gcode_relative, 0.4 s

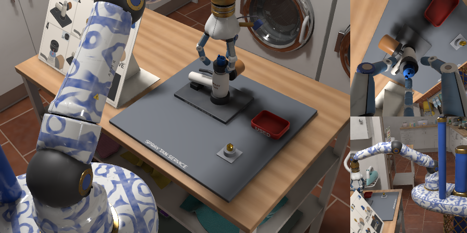R 549 324 1011, -1 -1 -100, -86 -51 1, 60, tips 0 -38 147, 33 19 147, -33 19 147. Base. Camera 88 -527 1699, 25 69 -68, 92 -39 -5

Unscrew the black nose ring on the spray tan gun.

G91 G1 X-0.1 Y0.1 Z-4.7 A0.0 B0.0 C0.0 S56.8
M100 (thumb) 0.0 3.3 0.4
M100 (index) -2.7 -1.4 -0.1
M100 (middle) 2.1 -0.5 -0.2
